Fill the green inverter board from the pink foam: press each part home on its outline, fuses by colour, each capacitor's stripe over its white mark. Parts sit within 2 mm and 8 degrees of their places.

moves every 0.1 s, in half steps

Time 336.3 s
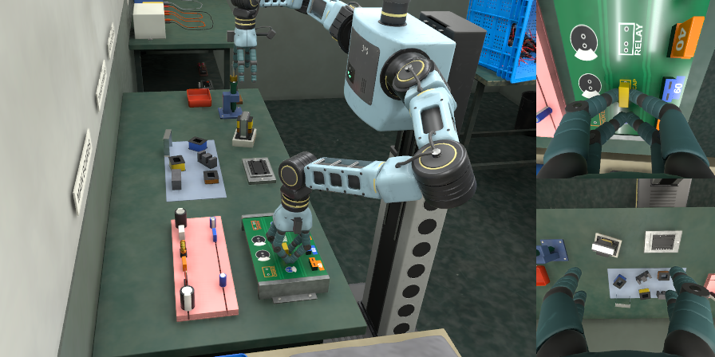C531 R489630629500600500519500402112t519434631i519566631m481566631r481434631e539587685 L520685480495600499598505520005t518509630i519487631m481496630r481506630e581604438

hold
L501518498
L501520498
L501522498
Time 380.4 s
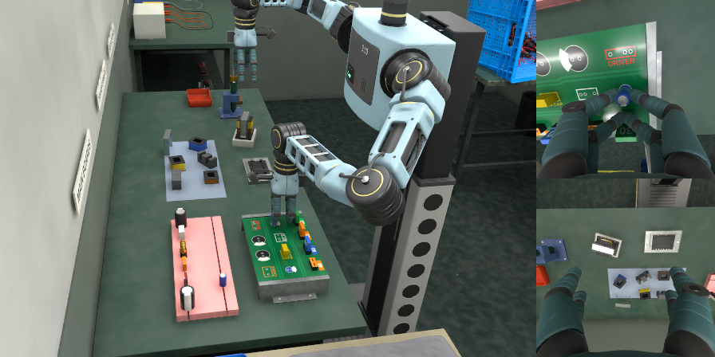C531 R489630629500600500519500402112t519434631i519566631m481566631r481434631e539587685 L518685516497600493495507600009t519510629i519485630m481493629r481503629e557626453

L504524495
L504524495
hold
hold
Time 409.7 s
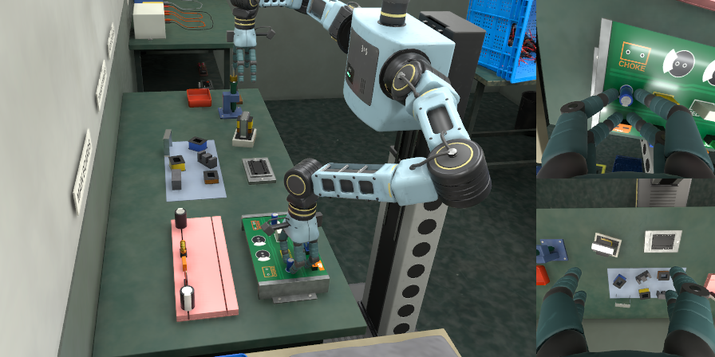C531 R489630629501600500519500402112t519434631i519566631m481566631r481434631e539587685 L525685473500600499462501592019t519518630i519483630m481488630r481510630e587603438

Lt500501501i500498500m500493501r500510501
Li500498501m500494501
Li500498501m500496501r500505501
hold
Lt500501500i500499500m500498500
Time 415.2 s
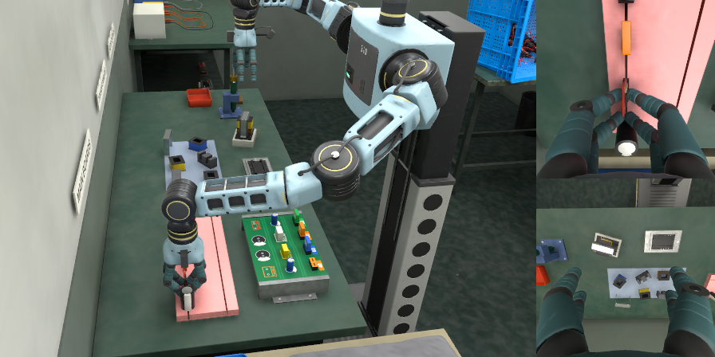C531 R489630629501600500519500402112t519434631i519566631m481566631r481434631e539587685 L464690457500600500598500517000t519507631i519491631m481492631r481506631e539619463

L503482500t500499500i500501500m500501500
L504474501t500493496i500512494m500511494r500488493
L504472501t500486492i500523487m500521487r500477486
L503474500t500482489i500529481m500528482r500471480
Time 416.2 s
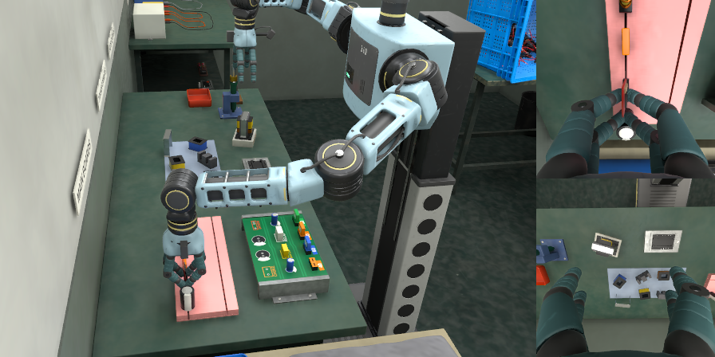C531 R489630629501600500519500402112t519434631i519566631m481566631r481434631e539587685 L465684457500600500598500517000t519505630i519493630m481494630r481504630e540617460

L519488522
L539484549500500503500
L558482573501500506500
L577484600501500506500
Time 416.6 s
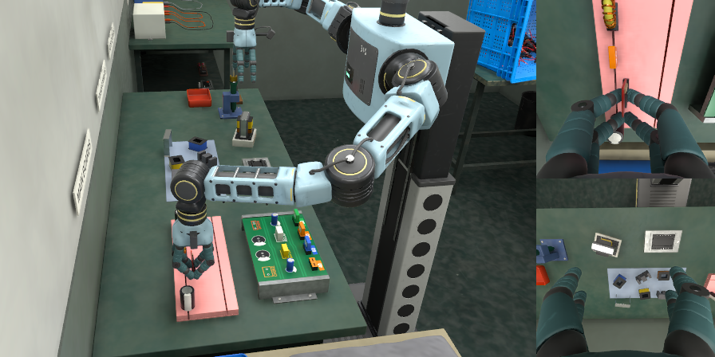C531 R489631629501600500519500402112t519434631i519566631m481566631r481434631e539587685 L470682464498600499598502517000t519505630i519493630m481494630r481504630e547618455

L592488618501498506500
L599492629501498506500
L600494630501498506500
L595498623502500504500
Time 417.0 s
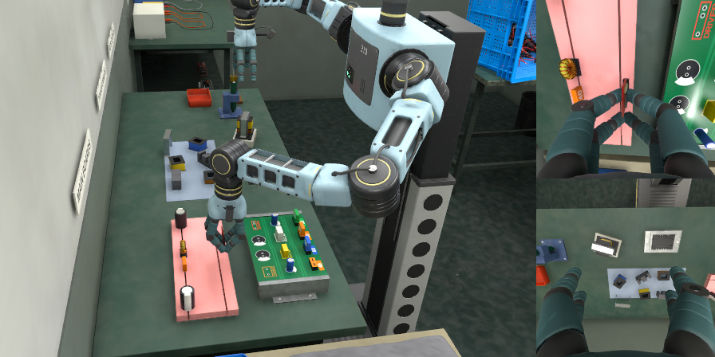C531 R489630629501600500519500402112t519434631i519566631m481566631r481434631e539587685 L486680486494600498598507518000t519505630i519493630m481494630r481504630e556619450

L586500612502500504500
L572504594
L558506576500500503500
L541508553e502522511
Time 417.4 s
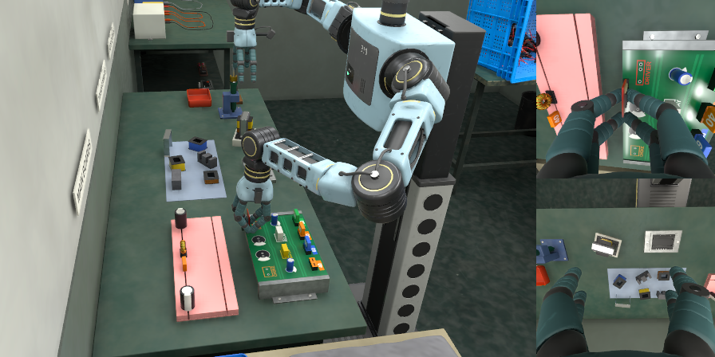C531 R489630629501600500519500402112t519434631i519566631m481566631r481434631e539587685 L499681503491600499598509518000t519505630i519493630m481494630r481504630e558622450

L526508532
L515506516
hold
hold
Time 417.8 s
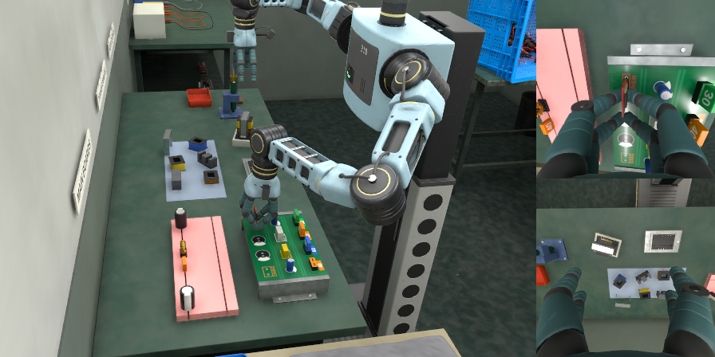C531 R489630629501600500519500402112t519434631i519566631m481566631r481434631e539587685 L502682507491600499598509518000t519505630i519493630m481494630r481504630e559624452

hold
L500500500
hold
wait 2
L501502498502498501500
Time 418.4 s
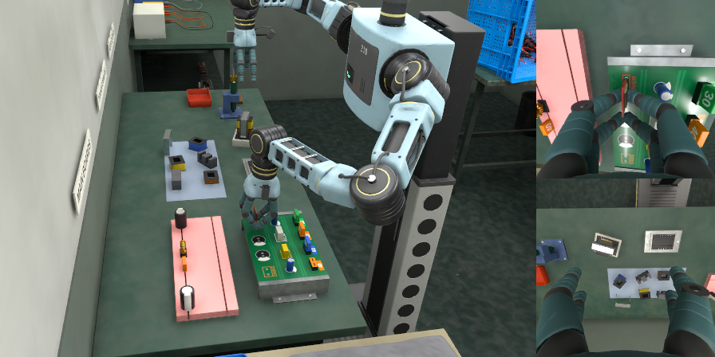C531 R489630629501600500519500402112t519434631i519566631m481566631r481434631e539587685 L502682508491600499598509518000t519505630i519493630m481494630r481504630e558624452

L500504500
L500506500
L500508500
L503508500
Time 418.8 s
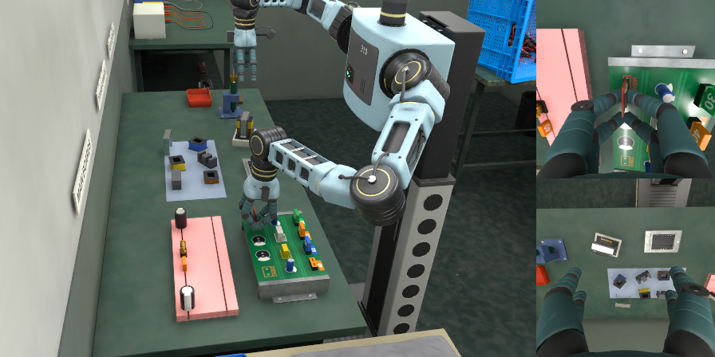C531 R489630629501600500519500402112t519434631i519566631m481566631r481434631e539587685 L502683508491600499598509519000t519505630i519493630m481494630r481504630e559625452

L503508500
L501508498
L501510498
L501510498
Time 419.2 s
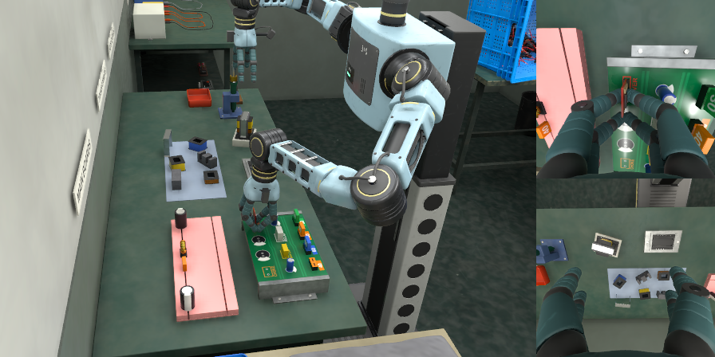C531 R489630629500600500519500402112t519434631i519566631m481566631r481434631e539587685 L502684508490600500598510519000t519505630i519493630m481494630r481504630e559625452

hold
L501508498
hold
L503504500
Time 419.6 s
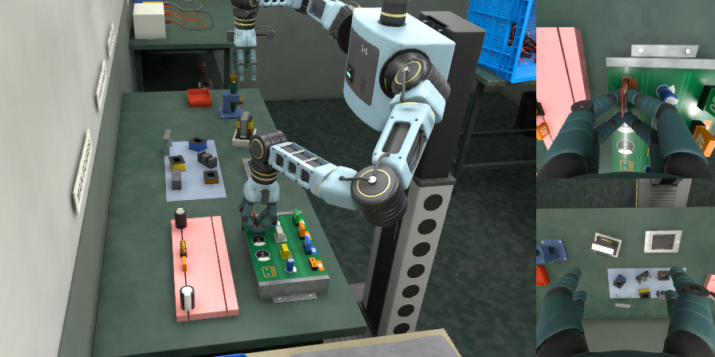C531 R489630629501600500519500402112t519434631i519566631m481566631r481434631e539587685 L502685508490600500598509519000t519505630i519493630m481494630r481504630e559625452

hold
hold
L501508498
L501512498
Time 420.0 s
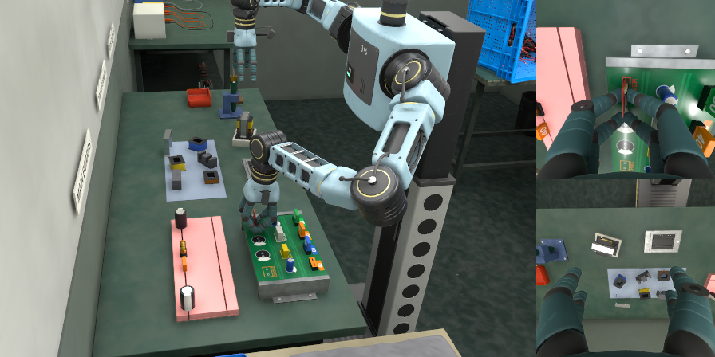C531 R489630629501600500519500402112t519434631i519566631m481566631r481434631e539587685 L502685508490600500598510519000t519505630i519493630m481494630r481504630e559625452

L501516498
L501518498498498499500
L501520498t500485492
L501522498t500484491i500527483
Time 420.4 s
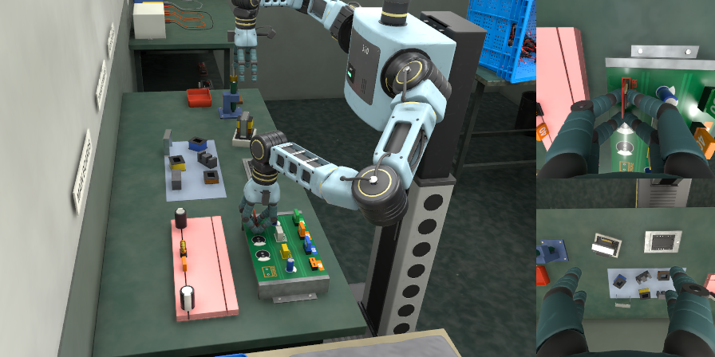C531 R489630629500600500519500402112t519434631i519566631m481566631r481434631e539587685 L502686508490599500598510520000t518505629i519493630m481494630r481504630e559625452

hold
hold
L501512498
L501504498
L501502498
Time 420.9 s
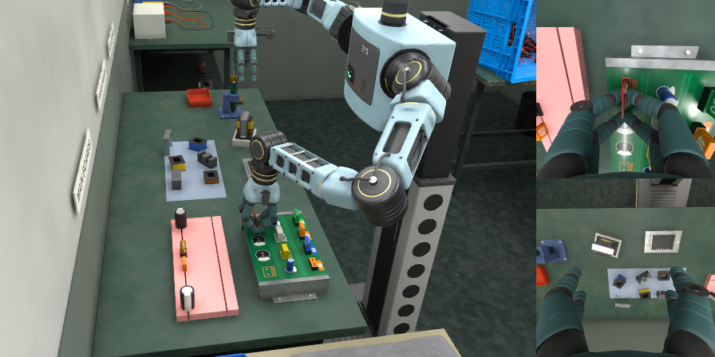C531 R489631629500600500519500402112t519434631i519566631m481566631r481434631e539587685 L502686508490600500598509520000t518505629i519493630m481494630r481504630e559625452

hold
hold
hold
L501500498
L501496498
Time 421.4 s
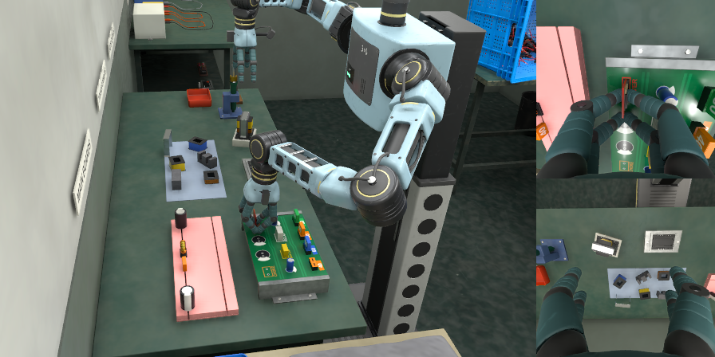C531 R489630629500600500519500402112t519434631i519566631m481566631r481434631e539587685 L502685508491600499598509520000t518505629i519493630m481494630r481504630e559625452

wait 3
Lt500487493i500520488m500521488r500479487
Lt500495498i500507497m500507497r500492497
Lt500501500i500499500m500499500r500501500
Lt500503500i500497500m500497500r500503500
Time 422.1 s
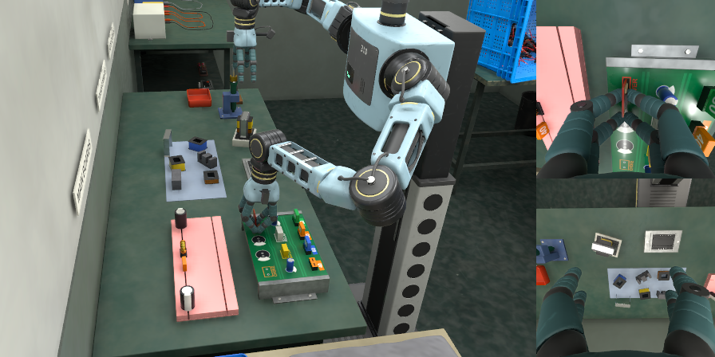C531 R489630629500600500519500402112t519434631i519566631m481566631r481434631e539587685 L502685508491600499598509520000t518506630i519492630m481493631r481505631e559625452

Lt500505500i500495500m500495500r500505500
Lt500507501i500494500m500495500r500508500
Lt500506501m500495500r500508500
Lt500504501
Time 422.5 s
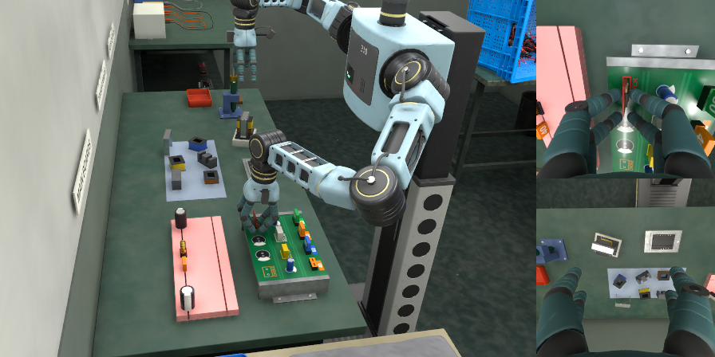C531 R489630629501600500519500402112t519434631i519566631m481566631r481434631e539587685 L502685508491600499598509520010t518513630i519487630m481487631r481512631e559625452

hold
hold
hold
L503488500
L503472500
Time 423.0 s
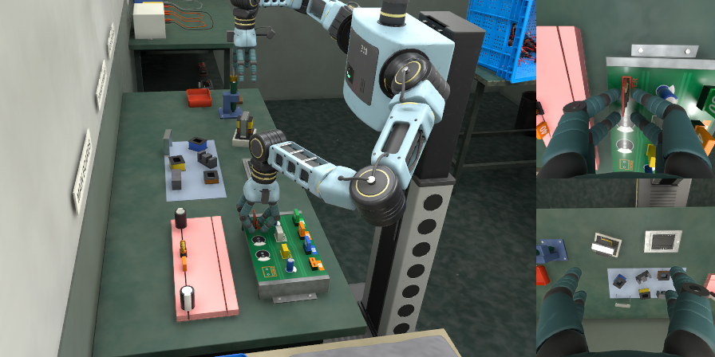C531 R489630629501600500519500402112t519434631i519566631m481566631r481434631e539587685 L502685508491600499598509520013t518515631i519485631m481486631r481515631e559625452

L501454498
L495446494
L475448476501500498500
L451458456501500496500
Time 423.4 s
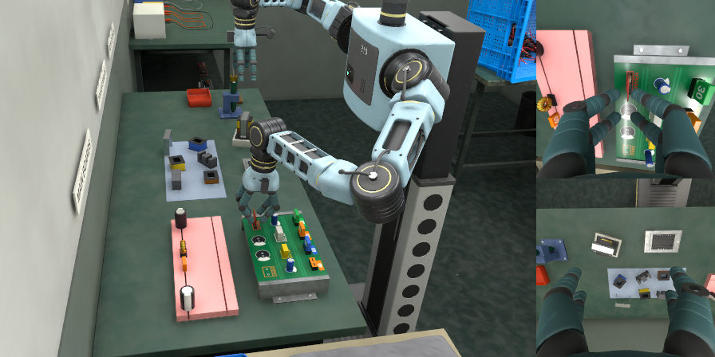C531 R489630629500600500519500402112t519434631i519566631m481566631r481434631e539587685 L500676506491600499598509520013t518515631i519485630m481486631r481515631e558622451

L424474431500502493500
L405488414
L393500403501500496500
L391508401501500496500
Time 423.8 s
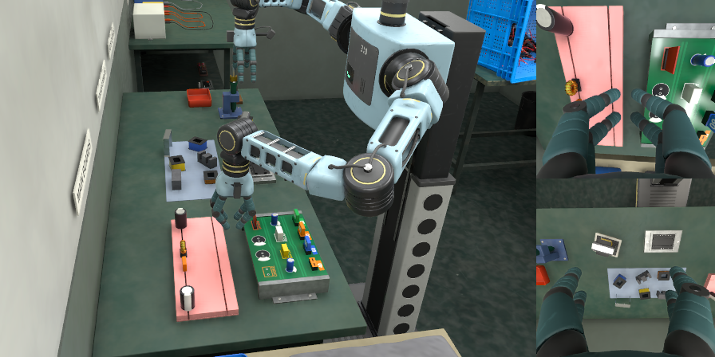C531 R489630629500600500519500402112t519434631i519566631m481566631r481434631e539587685 L485673493495600500598505519013t518515631i519485630m481486631r481515631e552619452

L398514406499500494500
L411518416499500494500
L427520431
L443520445498500499500
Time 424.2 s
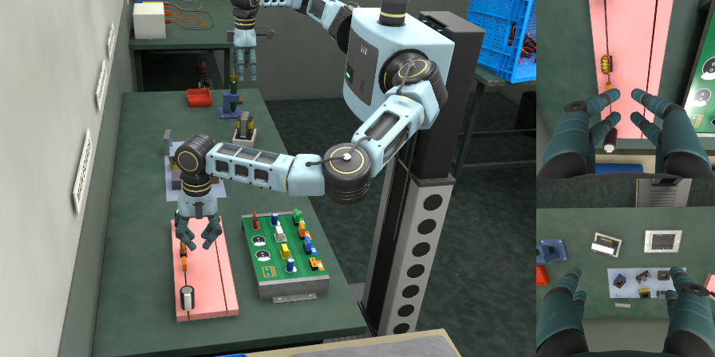C531 R489630629500600500519500402112t519434631i519566631m481566631r481434631e539587685 L468676477500600501598500519013t518515631i519485631m481486631r481515631e543617459

L462518461
L478514476
L490510490
hold
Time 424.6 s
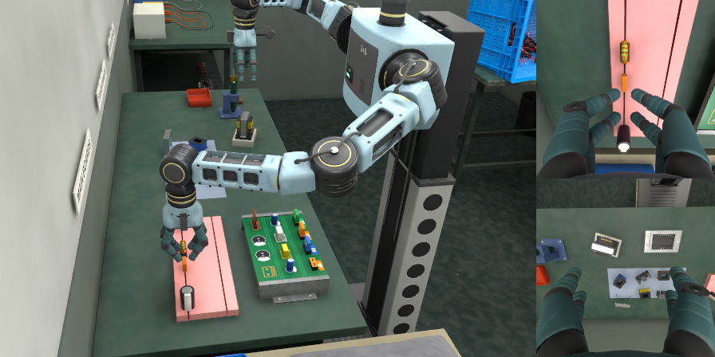C531 R489630629500600500519500402112t519434631i519566631m481566631r481434631e539587686 L462679472500600500598500519013t518515631i519485631m481486631r481515631e538616463

hold
hold
Lt500505500i500495500m500495500r500505500
hold
hold
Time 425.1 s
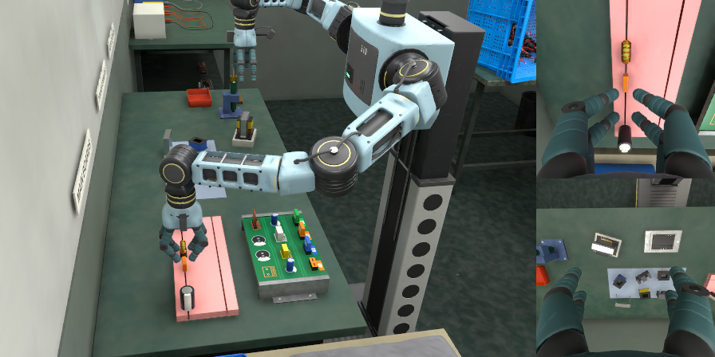C531 R489630629501600500519500402112t519434631i519566631m481566631r481434631e539587685 L462679472500600500598500519020t518518631i519482631m481483631r481518631e538616463

hold
hold
hold
L503506500
L503512500500498500500
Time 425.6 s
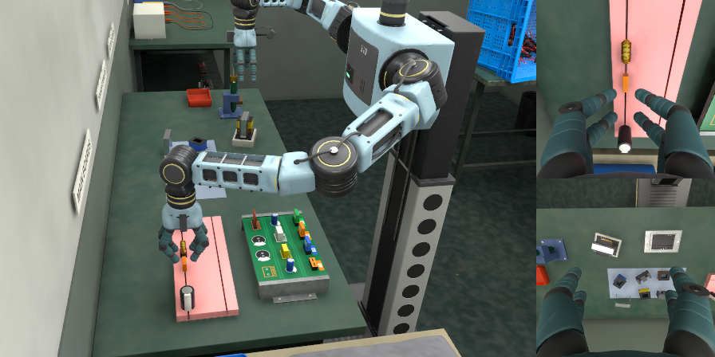C531 R489630629501600500519500402112t519434631i519566631m481566631r481434631e539587685 L462680472500600500598500519023t518520631i519480631m481481631r481520631e538617463

L503524500
L503530500501496498500
L503536500
L503536500500498500500
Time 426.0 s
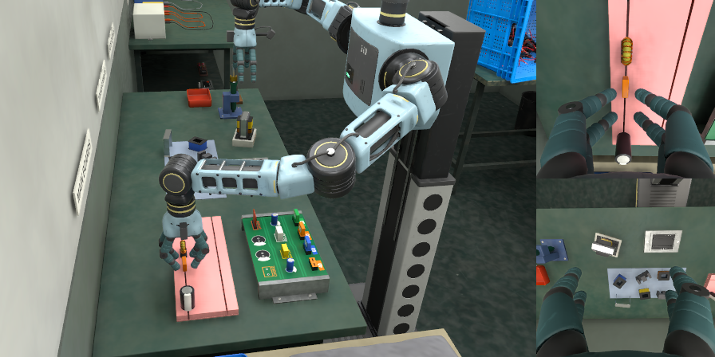C531 R489630629501600500519500402112t519434631i519566631m481566631r481434631e539587685 L462685472501600500598499521023t518520631i519480631m481481631r481520631e538618464

L503532500
L501522498
L503512500
hold
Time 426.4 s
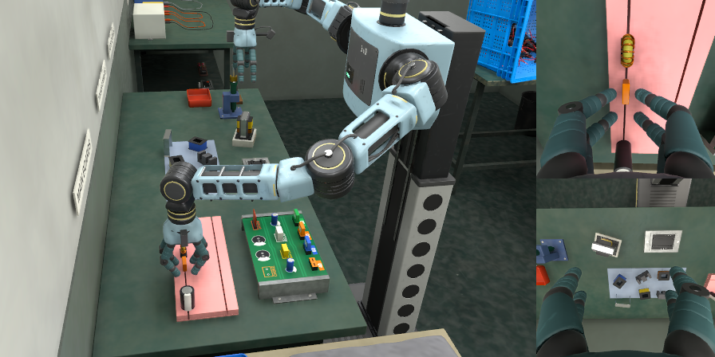C531 R489630629501600500519500402112t519434631i519566631m481566631r481434631e539587685 L462689472500600500598500521023t518520631i519480631m481481631r481520631e537620466

hold
hold
L503502500t500496500i500504500m500504500r500495500
L503506500
L502506501t500496500
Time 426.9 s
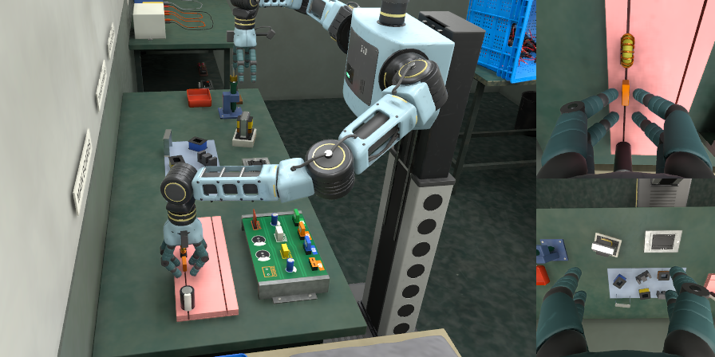C531 R489630629501600500519500402112t519434631i519566631m481566631r481434631e539587685 L462690472500600500598500521017t518516631i519483631m481484631r481516631e537620466

L502504501t500496500i500504500m500504500r500495500
Lt500496500m500504500r500495500
L503500500t500496500i500504500
Lt500496500i500504500m500504500r500495500
